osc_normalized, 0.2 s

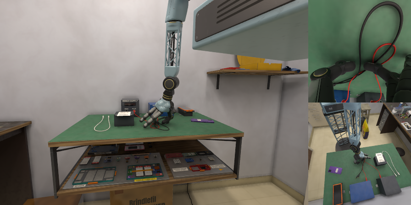R 719 47 826, 31 10 -95, -11 99 7, 20, tips 0 -23 157, 30 125 157, 0 20 160, -30 125 157. Camera -81 423 1076, 92 -38 -12, -38 -92 1

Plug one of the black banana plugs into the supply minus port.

[0.000, 0.000, 0.000, 0.000, 0.000, 0.000, 0.74, 0.000, 0.000, 0.000, 0.000, 0.000, 0.000, 0.000, 0.000, 0.000, 0.000, 0.000, 0.000]
